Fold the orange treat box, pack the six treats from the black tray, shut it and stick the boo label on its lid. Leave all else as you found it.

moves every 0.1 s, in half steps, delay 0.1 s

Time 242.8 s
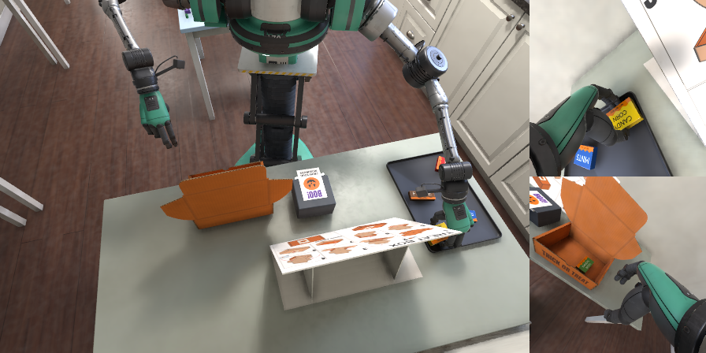C559 R424677398500600500526500403062t515508625i523585626m506586625r490540566l478539560e382614497 L628720330500600500473500596046t515483625i523422625m506423625r490460559l479460554e620654437

L483408549500506500500
L474428580500510500500t500488498r500499499l500499498
L466444603501514502500
L450458609501520502500
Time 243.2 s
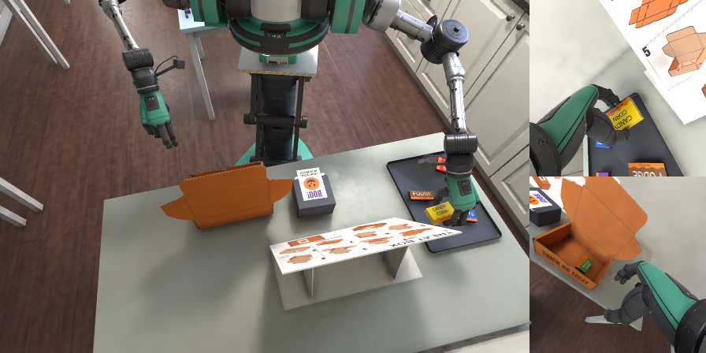C559 R424676398500600500526500403062t515508625i523585626m506586625r490540566l478539560e382614497 L623704346501600499480501598046t516483624i523421626m506423625r490459557l478459551e633635452

L431468603504524502500t499488498r499499499e517352542
L411478588505530504500
L395484570502536503500
L383490564502540503500
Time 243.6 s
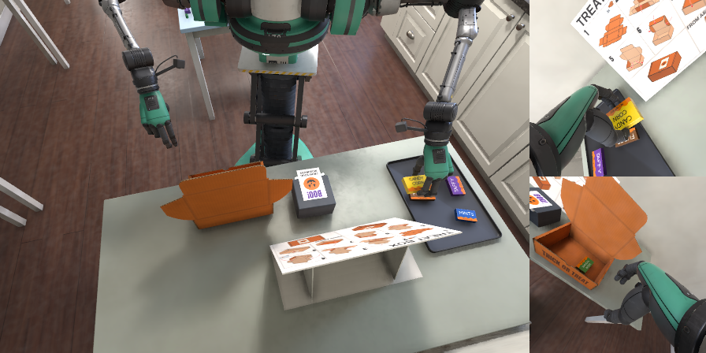C559 R424677398500600500526500403062t515508625i523585626m506586625r490540566l478539560e382614497 L605699364501600499502501600046t516483624i523422626m506423625r490458556l478459551e635611458

L380490559504540502500
L379492554503540500500
L377492551501542502500
L374492541501542502500
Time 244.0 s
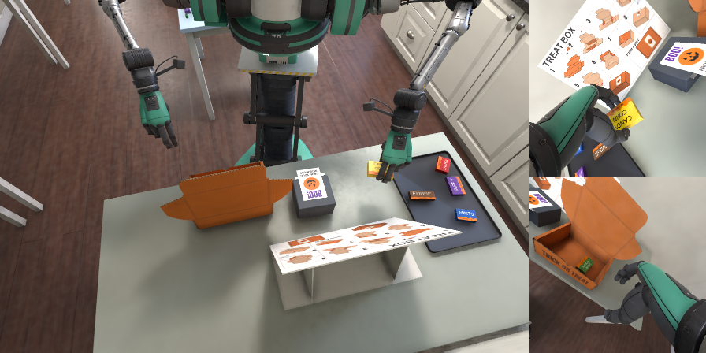C559 R424676398500600500526500403062t515508625i523585626m506586625r490540566l478539560e382614496 L578697376501600500532500595046t516483624i523422626m506423625r490458556l478459551e635611458

L372496527501542502500
L370498514501542502500
L372498503501542502500
L370498497500544503500e438646441
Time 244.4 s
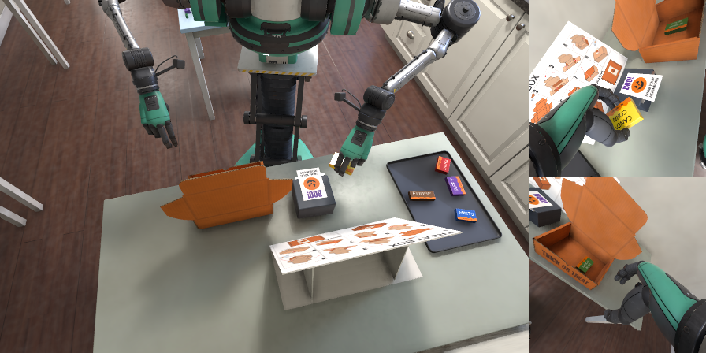C559 R424676398500600500526500403062t515508625i523585626m506586625r490540566l478539560e382614497 L551696379500600500560499580046t516483624i523422626m506423625r490458556l478459551e632640451

L366500498500544503500e423618430
L366498498498544501500e412592425
L367498497498542501500
L370500494498540501500
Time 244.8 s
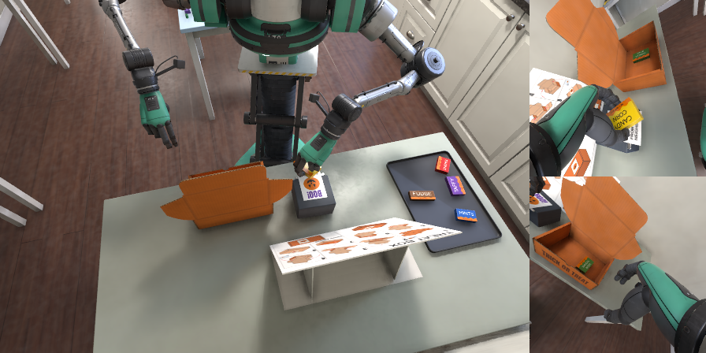C559 R424676398499600500526500403062t515508625i523585626m506586625r490540566l478539560e382614497 L525696378500600500581500559046t516483624i523422626m506423625r490458556l478459551e618658439

L374504492500536500500
L375506486501532502500
L377508482500530503500
L379512478498526501500
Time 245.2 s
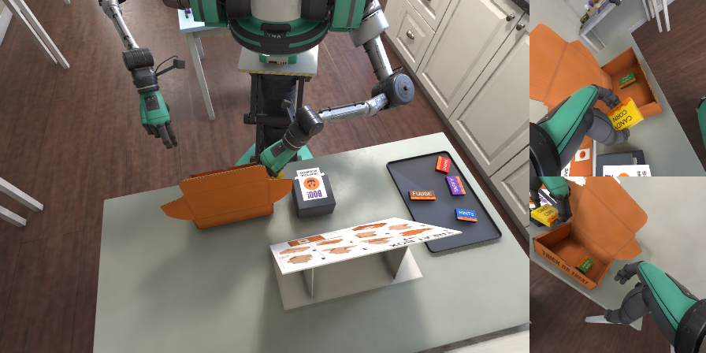C559 R424676398499600500526500403062t515508625i523585626m506586625r490540566l478539560e382614497 L494698375501600501595499532046t516483624i523422626m506423625r490458556l478459551e589668420

L379512476498524501500
L408510482500518503500
L459504490
L495502496
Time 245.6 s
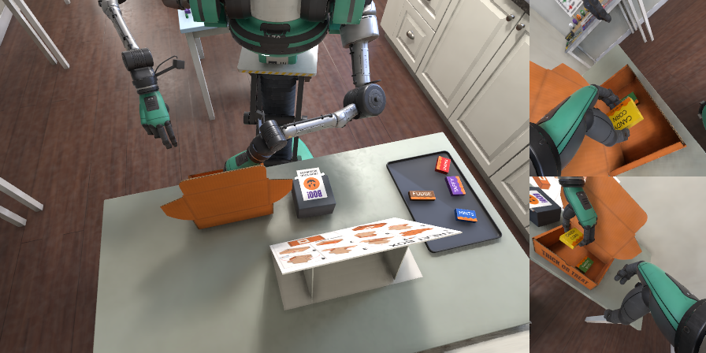C559 R423677398500600500526500403062t515508625i523585626m506586625r490540566l478539560e382614497 L474699371501600501598499519046t516483624i523422626m506423625r490458556l478459551e571667414

hold
L504500499498498501500
hold
hold
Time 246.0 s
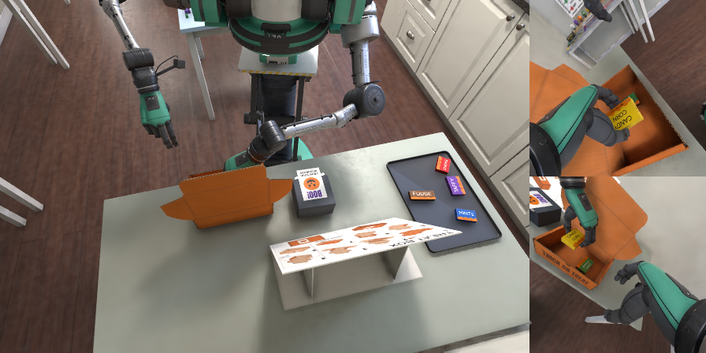C559 R424676398500600500526500403062t515508625i523585626m506586625r490540566l478539560e382614497 L475699371500600500598500520046t516483624i523422626m506423625r490458556l478459551e571667414

L500542500
L502584499
L503602500
L502594499
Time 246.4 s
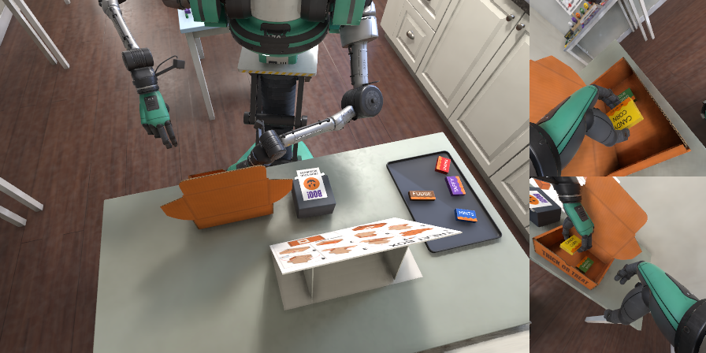C559 R424676398500600500526500403062t515508625i523585626m506586625r490540566l478539560e382614497 L475711371500600500598500520046t516483624i523422626m506423625r490458556l478459551e571669416

L502574499
L500550500t500491499i500502500m500507499r500499500
L501524502t500497500i500501500m500502500
L501506502t500501500i500499500m500499500r500501500
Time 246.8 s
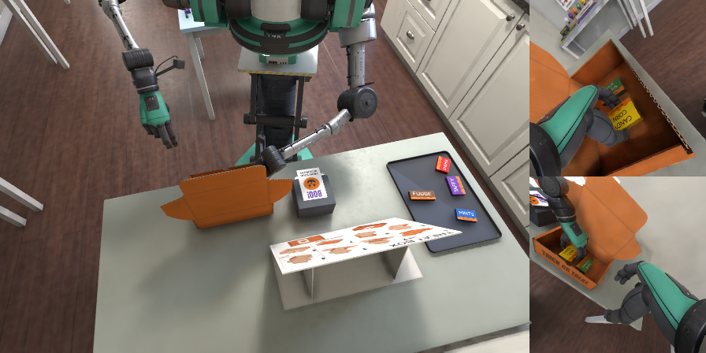C559 R424676398500600500526500403062t515508625i523585626m506586625r490540566l478539560e382614497 L475726370500600500598500520046t516484625i523421626m506423626r490457556l478459551e569674420

Lt500501500r500501500
Lt500502500i500498500m500498500
Lt500502500i500497500m500497500
Lt500506500i500494500m500493500r500500501l500501501
Lt500505500m500493500r500502503l501503503
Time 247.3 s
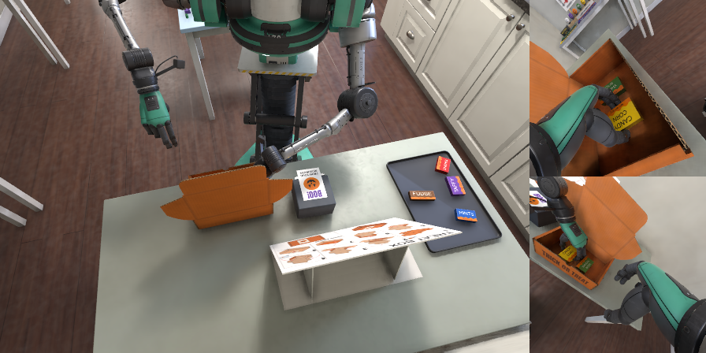C559 R424676398500600500526500403062t515508625i523585626m506586625r490540566l478539560e382614497 L475726371500600500598500520051t516486625i523419626m506421625r490458556l478459551e569674420

Li500495500m500494500r500501506l501502505
Lt500501500i500498500m500496500
L500492500i501500500r500500503
L499448498i500501500r500500502l500500502
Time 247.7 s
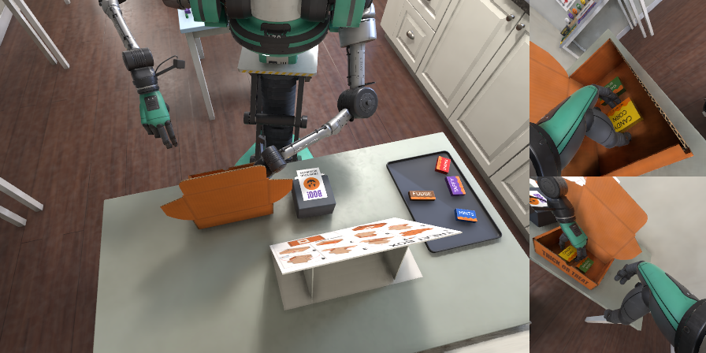C559 R424676398500600500526500403062t515508625i523585626m506586625r490540566l478539560e382614497 L475725371500600500598500520062t515491625i524414626m506414625r490460562l479461556e569674420

L500400497i500502500m500501500r500500502e514470475
L508386501500498500500i500502500m500502500r500500502l500500502
L525396507500496500500r500500502
L564428513502488499500m500502500r500500502l501500502
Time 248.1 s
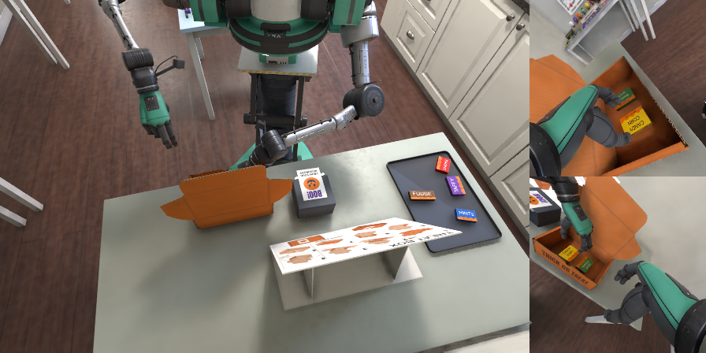C559 R424677398500600500526500403062t515508625i523585626m506586625r490540566l478539560e382614497 L478704371500600499598501522060t515491625i524416626m506415625r490460565l478461558e574668416

L600458520502478499500m500501500
L622478523502474499500
L630484523502472499500t500498500i500502500m500502500
L630490520503470500500t500497500i500501500
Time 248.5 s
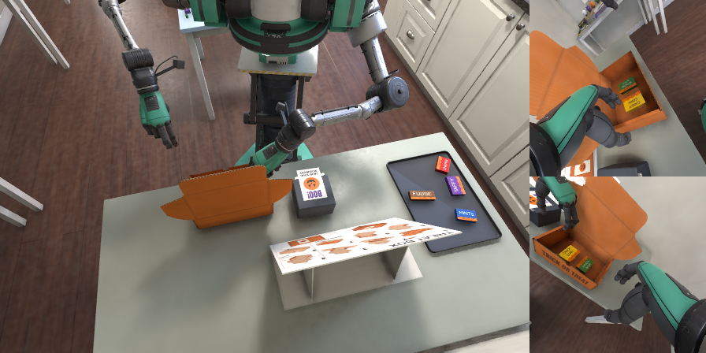C559 R424677398500600500526500403062t515508625i523585626m506586625r490540566l478539560e382614497 L502697376500600499592500539059t516490625i524416626m506416625r490460566l479461559e597667424

L630494513503468500500t500492500i500503500m500504500r500500498l500499498
L632496509502466499500t499499500i500501500m500501500r500501500l500500501
L634498505502464499500r500500501l500500501
L634500502502464499500r500500501
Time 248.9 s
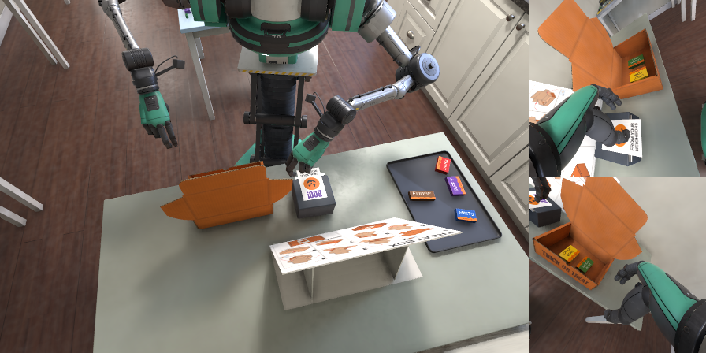C559 R424677398500600500526500403062t515508625i523585626m506586625r490540566l478539560e382614497 L527696378499600500581501559052t515486625i524418626m506419625r490460565l479461559e615661436

L633500503502464499500
L633500503500466497500
L629502501500466497500
L627506495500466500500
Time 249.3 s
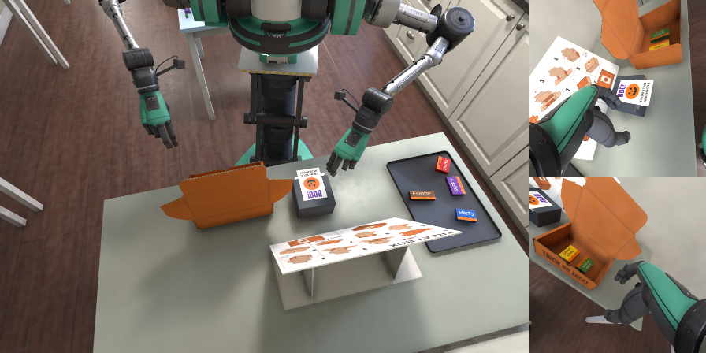C559 R424676398500600500526500403062t515508625i523585626m506586625r490540566l478539560e382614497 L560697380500600500560500580055t515488625i524418626m506418625r490460566l479461560e635627454

L624512488500468500500e500372524
L623518479502468499500
L621524473502468499500
L619530471499470498500
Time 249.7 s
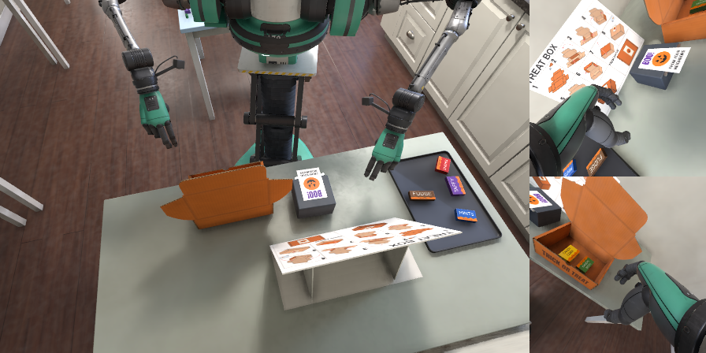C559 R424676398500600500526500403062t515508625i523585626m506586625r490540566l478539560e382614497 L586701376499600500539500592055t515488625i524418626m506418625r490460566l479461560e634607458

L618532470499470498500
L616532469499470498500
L613532469499470498500
L614532467500470497500
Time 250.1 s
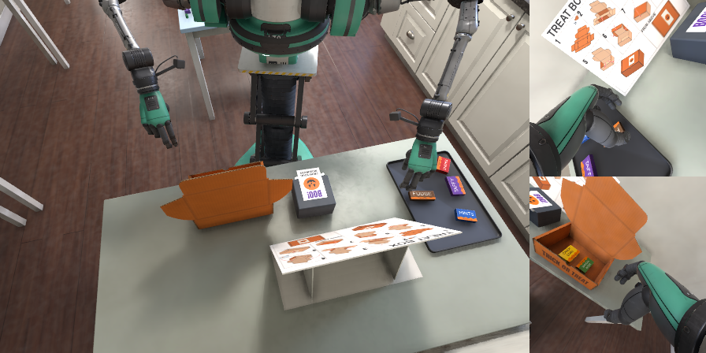C559 R424676398500600500526500403062t515508625i523585626m506586625r490540566l478539560e382614497 L608707370499600500519500598055t515488625i524418626m506418625r490460566l479461560e634607458

L607528468500474497500
L568518481499484498500
hold
hold
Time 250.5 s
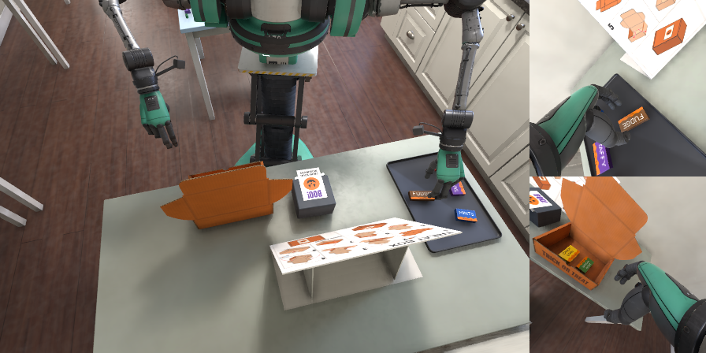C559 R424676398500600500526500403062t515508625i523585626m506586625r490540566l478539560e382614497 L626712365500600500504500600055t515488625i524418626m506418625r490460566l479461560e635613457

L498498501
L500504500
L498534494
L497566490
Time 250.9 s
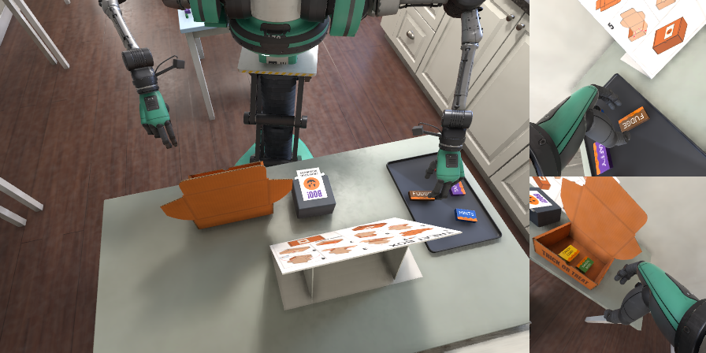C559 R424676398500600500526500403062t515508625i523585626m506586625r490540566l478539560e382614497 L626715365500600500504500600055t515488625i524418626m506418625r490460566l479461560e635616457

L497572492
L498558497t500497500i500503500m500503500
L500532500500500500500t500495500i500505500m500505500
Li500505500m500505500
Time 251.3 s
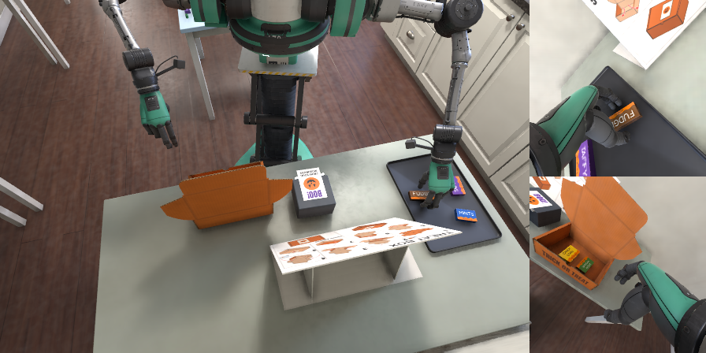C559 R424676398500600500526500403062t515508625i523585626m506586625r490540566l478539560e382614497 L626727364500600500504500600052t515487625i524420626m506421625r490460566l479461560e635628456

Lt500495500i500505500m500505500
Lt500495500i500505500m500505500
Li500506500m500505500
Lt500495500i500506500m500505500
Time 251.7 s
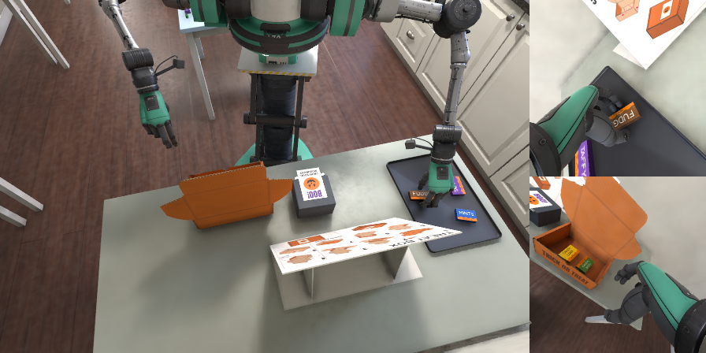C559 R424676398500600500526500403062t515508625i523585626m506586625r490540566l478539560e382614497 L626727364500600500504500600044t515484625i524424626m506426625r490460566l479461560e635628456

Lt500495500i500506500m500505500
Lt500494500i500506500m500505500
Lt500494500i500507500m500505500
Lt500493499i500507499m500505500
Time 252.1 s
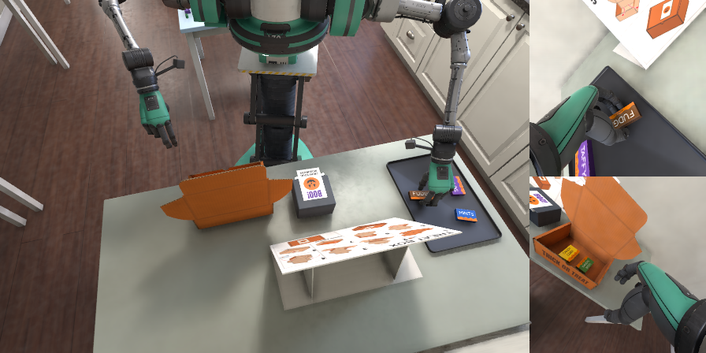C559 R424676398500600500526500403062t515508625i523585626m506586625r490540566l478539560e382614497 L626727364500600500504500600035t515481625i524430626m506432625r490460566l479461560e635628456

Lt500492499i499507499m500505500
Lt500497500i499506500m500501500
Lt501496499i499500500m500501499
Lt501492498i500501499m500503498r500500499l500500499
Lt501487497i500502498m500505498r500500497l500500497
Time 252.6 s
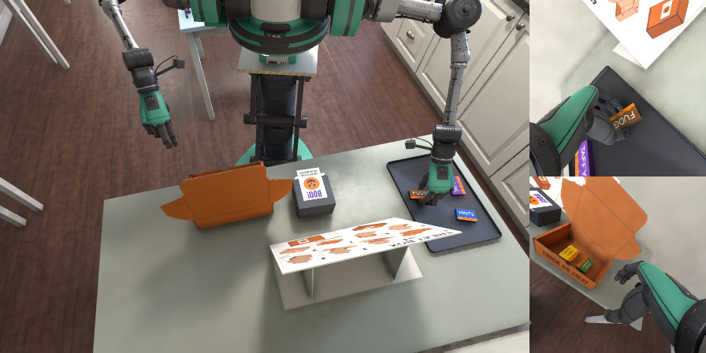C559 R424676398500600500526500403062t515508625i523585626m506586625r490540566l478539560e382614497 L626727364500600500504500600029t514480625i523436625m506435625r490460566l479461560e635628456

L501498502t501485497i500504499m500505498l501500497
L498456501i499505499r500500497
L491410501500504500500t501488498m500506498r500500497l501499497
L465402510500510500500
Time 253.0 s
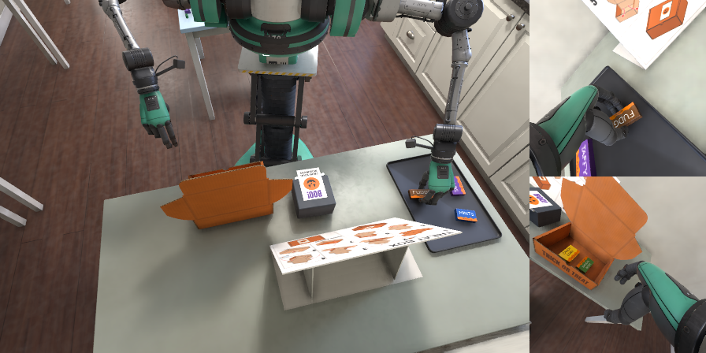C559 R424677398500600500526500403062t515508625i523585626m506586625r490540566l478539560e382614497 L626723364500600500504500600028t515478624i524435625m506435625r490460563l479461557e635625456

L434424520500518500500r500500497l500500498
L403448530500526500500r500500497l500500498
L385462535501534502500
L379470537501536502500
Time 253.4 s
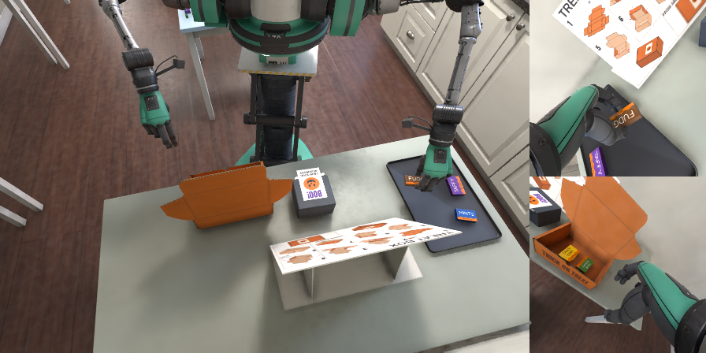C559 R424676398500600500526500403062t515508625i523585626m506586625r490540566l478539560e382614497 L609706369501600500520500598028t515478624i524435625m507435625r490460559l479460554e634607458

L376472537501536502500r500499498l500499498
L376472537501536502500
L375474535501536502500
L375478528501536502500t500488498r500499499l500499499
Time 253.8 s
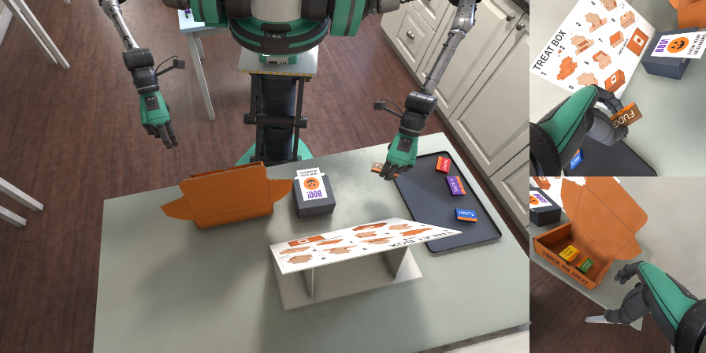C559 R424676398500600500526500403062t515508625i523585626m506586625r490540566l478539560e382614497 L583699376501600500546500589028t515478624i524435625m507435625r490459557l478459552e634608458

L374484519501534502500
L372492510501534502500
L371498501501534502500r499498499e469684463
L372498496500534503500e438668448
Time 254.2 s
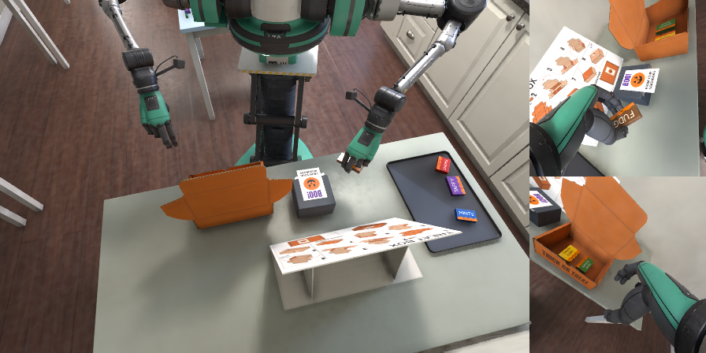C559 R424676398500600500526500403062t515508625i523585626m506586625r490540566l478539560e382614497 L559697380500600500565500576028t514478624i523435625m507435625r490459556l478458551e635629454

L367498497498536501500e419634435
L367500499500536500500e409600427
L367498497500534500500
L372500496498530501500
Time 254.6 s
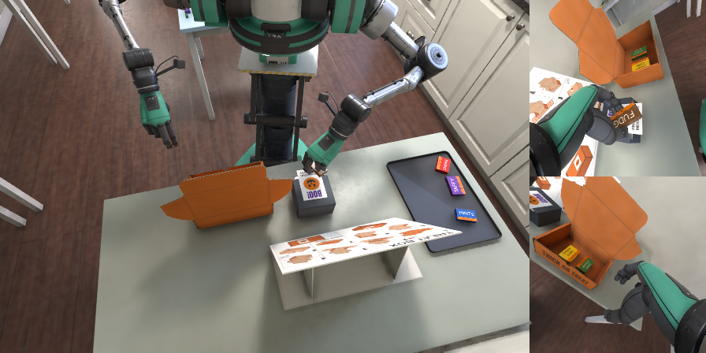C559 R424676398499600500526500403062t515508625i523585626m506586625r490540566l478539560e382614497 L527696378500600500584499554028t514478624i523435625m507435625r490457556l478458551e613663436

L375502494500528503500
L376502488500524503500
L378504484498520501500
L378506481498514501500
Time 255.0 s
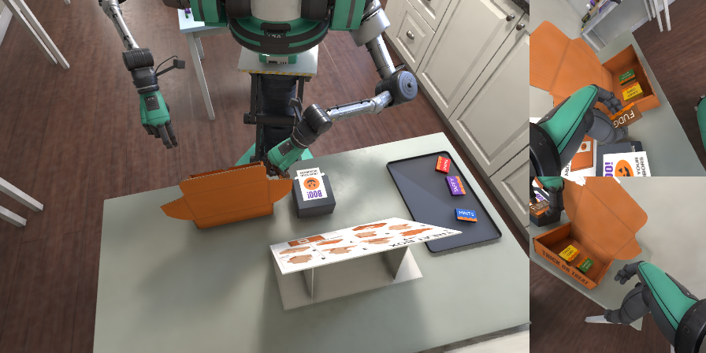C559 R424676398499600500526500403062t515508625i523585626m506586625r490540566l478539560e382614497 L499697376500600501594500535028t514478624i523435625m507435625r490457556l478458551e590669422

L380506477498512501500
L382506476498510501500
L385508477500510503500
L385508477500510503500
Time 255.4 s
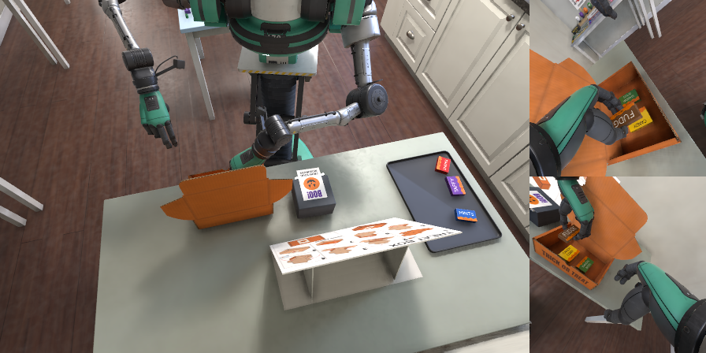C559 R424676398500600500526500403062t515508625i523585626m506586625r490540566l478539560e382614497 L476698371501600500596499526028t514478624i523435625m507435625r490457556l478458551e571668415

L390506477498510501500
L432504484
L478502493498500504500
hold
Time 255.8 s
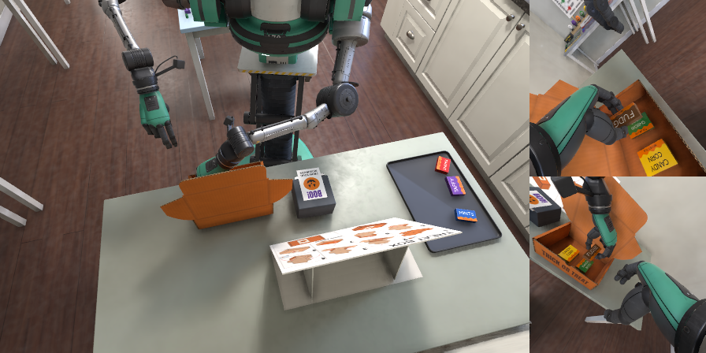C559 R423677398500600500526500403062t515508625i523585626m506586625r490540566l478539560e382614496 L454699367501600500598499519028t514478624i523435625m507435625r490457556l478458551e550662412

hold
hold
hold
L499538498
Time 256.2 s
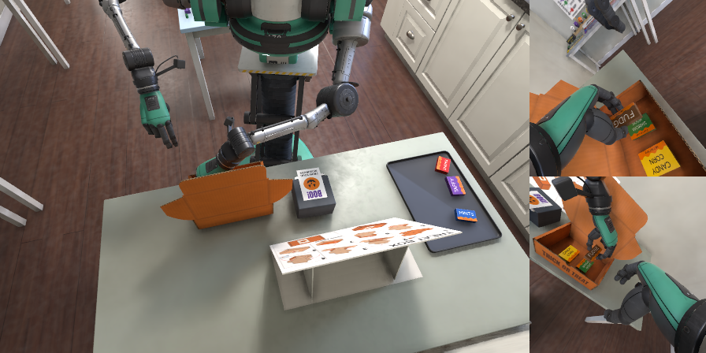C559 R424676398500600500526500403062t515508625i523585626m506586625r490540566l478539560e382614497 L455699367500600500598500519028t514478624i523435625m507435625r490457556l478458551e550663412

L502574499
L504584499
L502574499
L500558500
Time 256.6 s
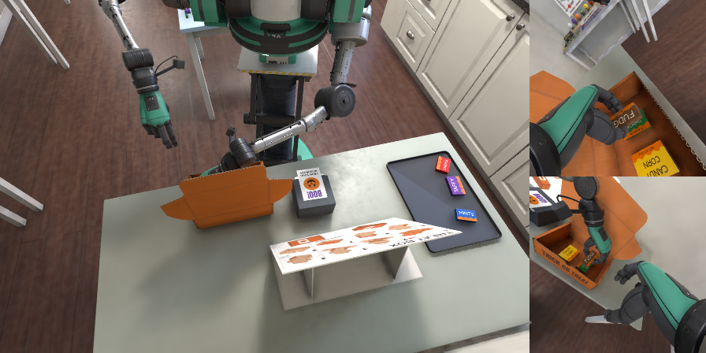C559 R424677398500600500526500403062t515508625i523585626m506586625r490540566l478539560e382614497 L455712367500600500598500520028t514478624i523435625m507435625r490457556l478458551e549666415

L500540500t501491498i500504499m499505498
L500520500t500497500i500501500m500502500
Lt500501500i500499500m500499500
Lt500501500
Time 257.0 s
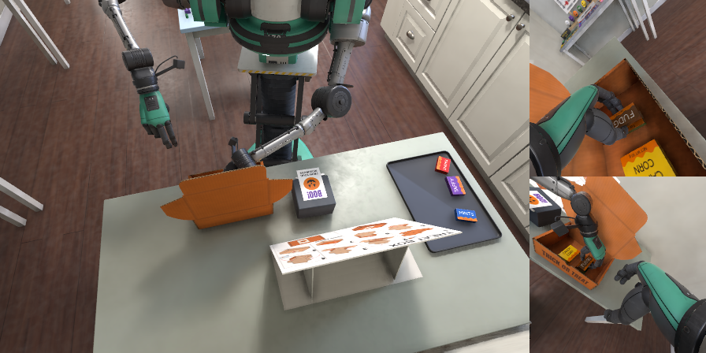C559 R424677398500600500526500403062t515508625i523585626m506586625r490540566l478539560e382614497 L454722366500600500598500520029t514479625i524435625m506435626r490457556l478458551e547668417

Lt500501500i500498500m500498500
Lt500502500i500497500m500497500
Lt500505500i500493500m500493500r500501501l500501501
Lt500503500m500493500r500501502
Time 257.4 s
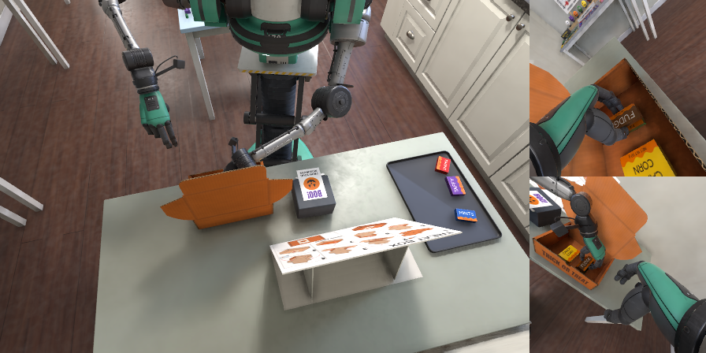C559 R424676398500600500526500403062t515508625i523585626m506586625r490540566l478539560e382614497 L455722366499600500598501520033t514480625i524433625m507433626r490457556l478458551e548668417

Lt501500500i500495500r500502506l501502505
Lr500501504l501501503
L500490500r500501507l501501506
L500446500t500499500
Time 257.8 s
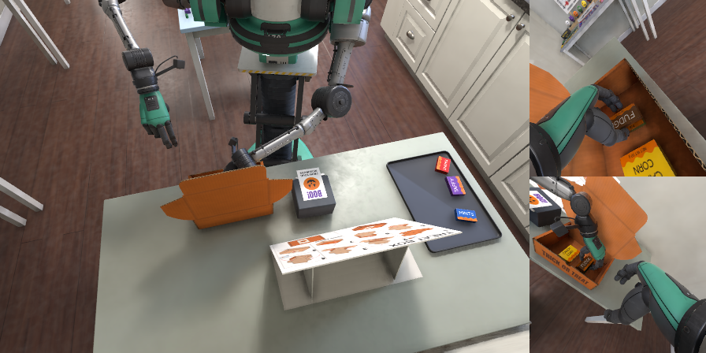C559 R424677398500600500526500403062t515508625i523585626m506586625r490540566l478539560e382614497 L455721366499600500598500520041t515482625i524426625m507426626r490459561l478460555e548668417

L504402499500498500500r500501504l500501504e520476473
L525398504500492500500r500500502l500500502
L555420512502484499500
L592452518502474499500
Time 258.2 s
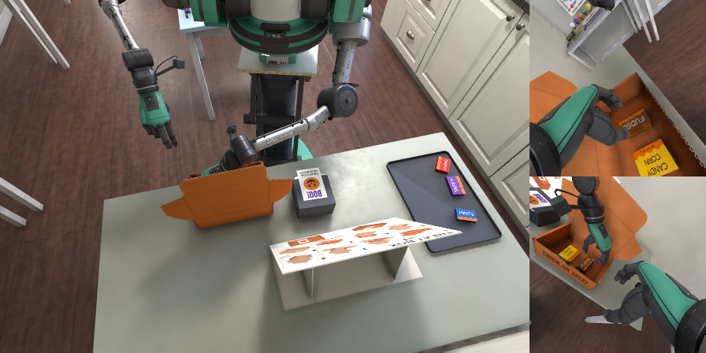C559 R424677398500600500526500403062t515508625i523585626m506586625r490540566l478539560e382614497 L457705367499600499598501522041t515481625i524426625m507426626r490460566l478461559e553665413

L619476526502466499500
L633488528502464499500
L635490527502462499500
L632492526502458499500
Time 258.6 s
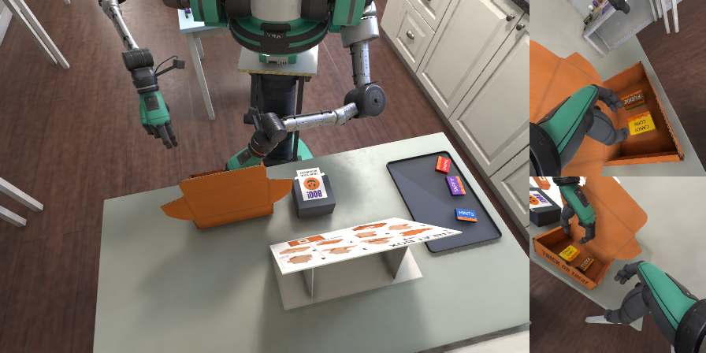C559 R424676398500600500526500403062t515508625i523585626m506586625r490540566l478539560e382614497 L484698372499600499588501547040t515481625i524426625m507426626r490460566l478461560e583671421

L631492525502454499500t500502500i500498500m500497500
L632494519502448499500t500507500i500492500m500492500
L633496513503440498500
L631498505503432498500i500495500
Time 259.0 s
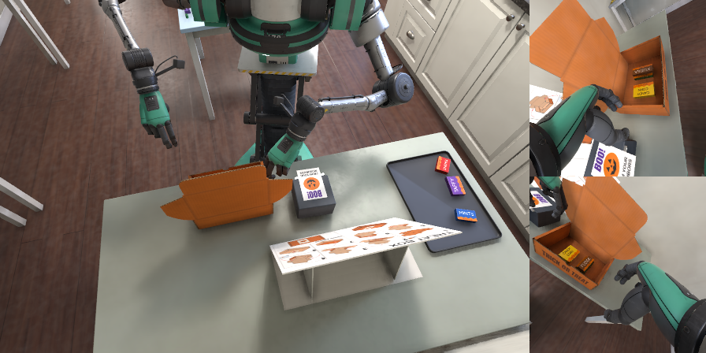C559 R424676398500600500526500403062t515508625i523585626m506586625r490540566l478539560e382614497 L512696377499600499565501576049t515485625i524421625m507421626r490460566l478461560e605669435

L629500494500426497500
L625502479500424497500
L624500470500424497500
L626500474500424497500
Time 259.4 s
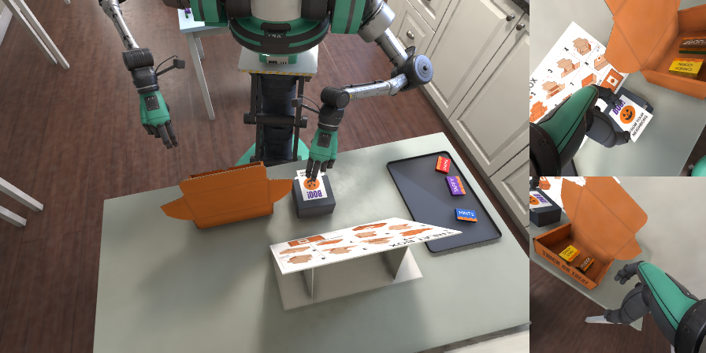C559 R424676398500600500526500403062t515508625i523585626m506586625r490540566l478539560e382614497 L537696376499600500522501597055t515488625i524418625m507418626r490460566l478461560e615665443

L632502482500424497500
L635504497500428497500e543458536
L636508508500434497500e548444540
L634514519500440497500
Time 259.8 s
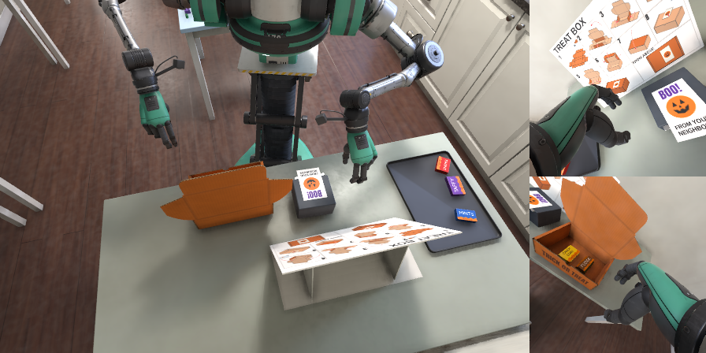C559 R424676398500600500526500403062t515508625i523585626m506586625r490540566l478539560e382614497 L568697374499600500462500592055t515488625i524418625m507418626r490460566l478461560e626655453

L630518527500446497500
L626520518500450497500e536428536
L624522502502452499500e518466532
L625522492502452499500
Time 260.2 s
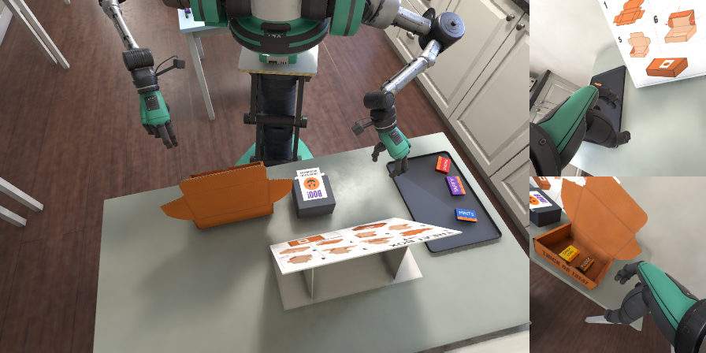C559 R424677398500600500526500403062t515508625i523585626m506586625r490540566l478539560e382614497 L596701378500600500429500570055t515488625i524418625m507418626r490460566l478461560e634642462

L628522490500452497500
L631524490499452498500e498512514
L631524490499452498500
L628522490500452497500
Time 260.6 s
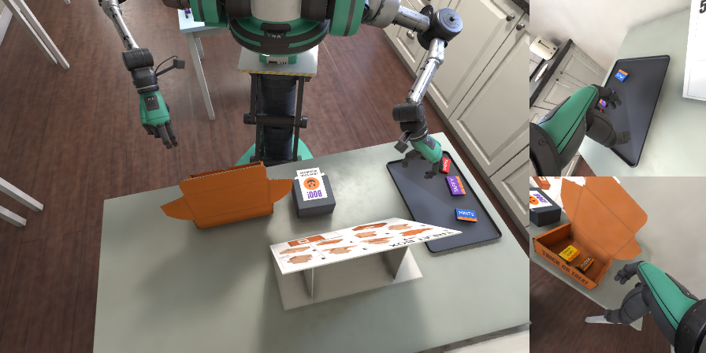C559 R424676398500600500526500403062t515508625i523585626m506586625r490540566l478539560e382614497 L623706376499600500409499541055t515488625i524418625m507418626r490460566l478461560e633645465

L628522490500452497500
L631522490500454497500e493508473
L622520492500456497500e491510467
L575512495499472498500
